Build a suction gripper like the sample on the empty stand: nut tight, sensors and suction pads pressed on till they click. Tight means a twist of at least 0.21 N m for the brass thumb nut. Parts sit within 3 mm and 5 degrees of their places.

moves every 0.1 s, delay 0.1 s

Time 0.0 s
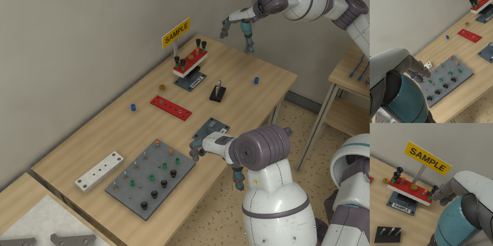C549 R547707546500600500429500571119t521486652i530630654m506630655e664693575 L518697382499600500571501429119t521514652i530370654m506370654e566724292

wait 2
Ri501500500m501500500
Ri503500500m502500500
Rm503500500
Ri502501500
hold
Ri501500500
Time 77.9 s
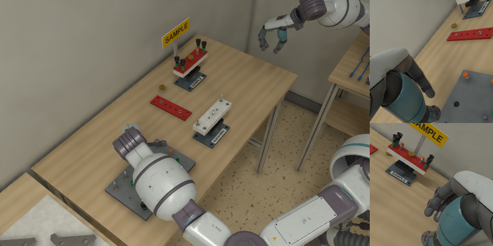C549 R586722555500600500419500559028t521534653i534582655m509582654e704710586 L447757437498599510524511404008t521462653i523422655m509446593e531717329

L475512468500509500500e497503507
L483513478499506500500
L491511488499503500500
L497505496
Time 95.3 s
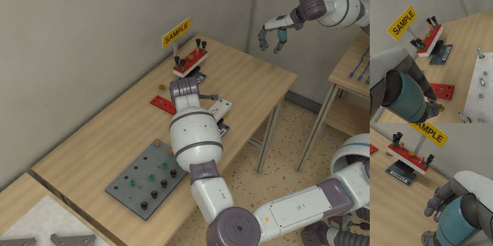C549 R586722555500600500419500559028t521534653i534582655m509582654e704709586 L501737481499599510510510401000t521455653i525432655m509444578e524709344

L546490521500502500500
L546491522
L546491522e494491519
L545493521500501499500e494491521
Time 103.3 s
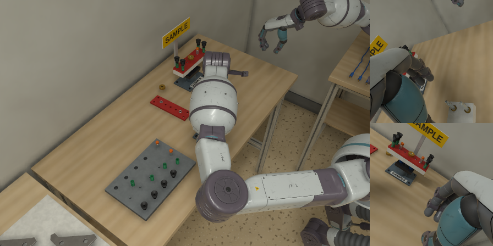C549 R586722555500600500419500559028t521534653i534582655m509582654e704710586 L521736505500600506488506401091t521496653i534387655m509383654e517704368

L457519518499514500500t500494500i500509500m500511500
L457519517499514500500t500496500i500503500m500505500
Re500501500 L457520517499514501500i500502500m500505500e494513537
L457520517498514501500t500498500m500501500e495514542
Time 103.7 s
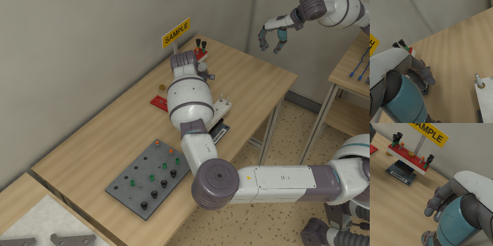C549 R586722555500600500419500559028t521534653i534582655m509582654e704710586 L502744512501600504468504405074t521489653i534396655m509394655e514708382

Re501499500 L458521517498514501500t499500500m500501500
L459524517499513501500t500498500m500501500
L462525516499512501500t500495500i500502500m500503500
L473535511499509501500t500499500i500500499m500501500
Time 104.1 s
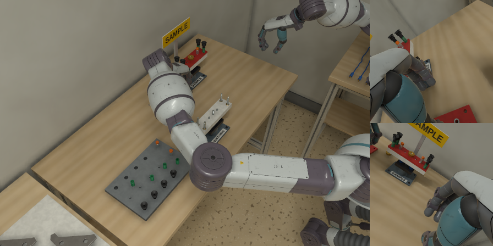C549 R585722555500600500419500559028t521534653i534582655m509582654e704709586 L484754519502600502449503414071t521487653i534396655m509396655e514713402

L484539507499505501500t500501500
L493535502i500499500
L498524500
L500511499
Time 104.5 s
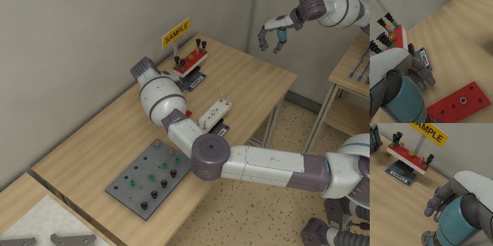C549 R585722555500600500419500559028t521534653i534582655m509582654e704709586 L477769521502600501443502418070t521487653i534396654m509397655e514719407

L501504500500500501500
hold
hold
hold
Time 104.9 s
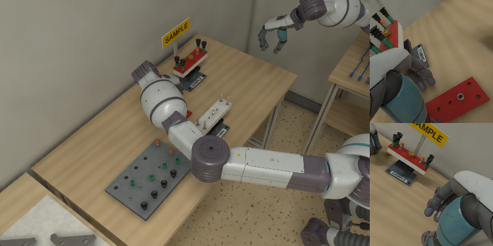C549 R586722555500600500419500559028t521534653i534582655m509582654e704709586 L477771521501600501443501418070t521487653i534396655m509397655e514719407

L498505499
L497511498500499501500
L498514498
L499513499
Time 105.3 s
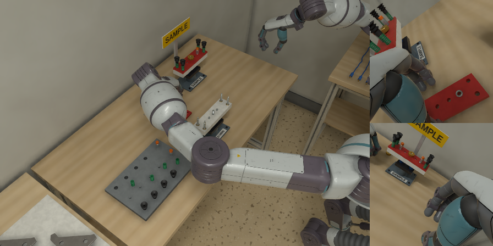C549 R586722555500600500419500559028t521534653i534582655m509582654e704709586 L477774521500600501444500417070t521487653i534396655m509397655e514721406

L499511500
L500509500e500498500
Le500495500
L500501500
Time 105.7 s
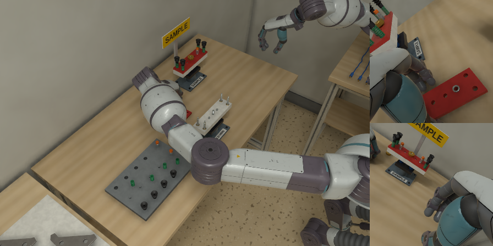C549 R586722555500600500419500559028t521534653i534582655m509582654e704709586 L476778521500600501444500417070t521487653i534396655m509397654e514721406

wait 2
Lt500498500i500502500m501501500
Lt500495500i500505500m500505500
hold
Lt500495500i500505500m500505500
